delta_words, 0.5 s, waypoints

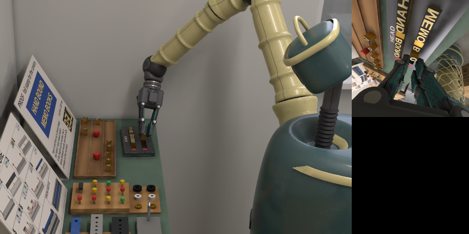R -53 935 1818, -8 80 -59, 97 21 15, 16. Base. Camera 997, 2 43 90, 100 -5 0

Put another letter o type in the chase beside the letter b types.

R right 2 down 6 tipaway 0 close 16 B500500500
